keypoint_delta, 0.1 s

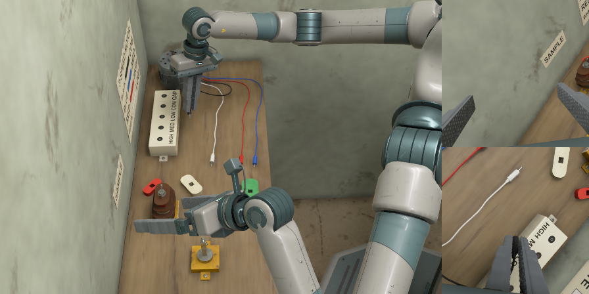R -147 1133 1257, -17 97 -17, -81 -23 -53, 11. L -160 942 722, -78 49 38, 59 40 70, 128. Base. Camera 1257, -4 72 69, 100 5 0

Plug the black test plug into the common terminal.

R483499509470496531490502538 L500500500500501500500500500 B500500500
